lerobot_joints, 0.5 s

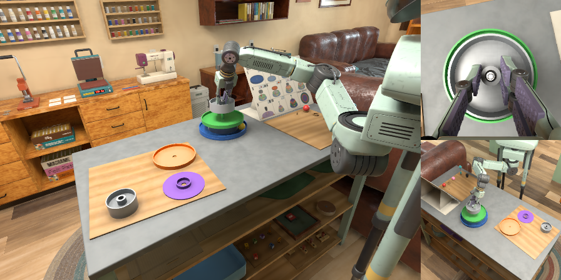R joints 63 108 -74 90 84 -93 -118, 813 -187 160, 38 -25 -89, -54 -84 0, 27. Torso joints 593. Base. Camera 203 660 521, 56 -68 -48, -79 -61 -6
{"j1.pos": 62.6, "j2.pos": 108.2, "j3.pos": -73.9, "j4.pos": 90.4, "j5.pos": 84.3, "j6.pos": -93.1, "j7.pos": -118.1, "grip.pos": 22, "t1.pos": 593.3, "forward.pos": 0.0, "left.pos": 0.0, "turn_left.pos": 0.0}

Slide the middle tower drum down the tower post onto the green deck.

{"j1.pos": 63.9, "j2.pos": 104.4, "j3.pos": -77.1, "j4.pos": 95.0, "j5.pos": 81.0, "j6.pos": -89.9, "j7.pos": -115.3, "grip.pos": 0, "t1.pos": 592.8, "forward.pos": -0.1, "left.pos": 0.0, "turn_left.pos": 0.0}
